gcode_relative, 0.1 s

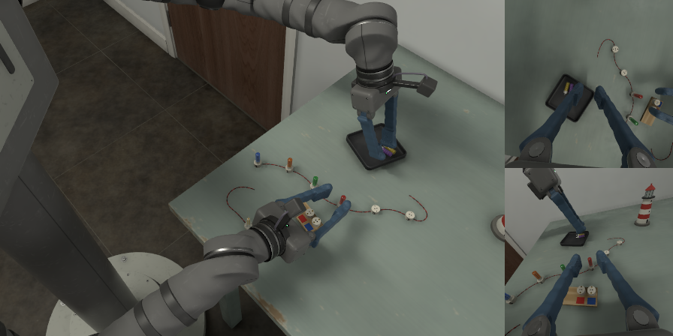R 597 35 862, 71 65 -29, 67 -74 0, 32. L 701 161 872, 26 -22 -94, -65 -76 -1, 24. Camera 479 -395 1572, -4 57 -82, 100 5 -2

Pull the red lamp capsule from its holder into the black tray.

T2 G91 G1 X-12.9 Y-7.8 Z5.8 A-2.7 B-2.7 C-0.2 S24.4
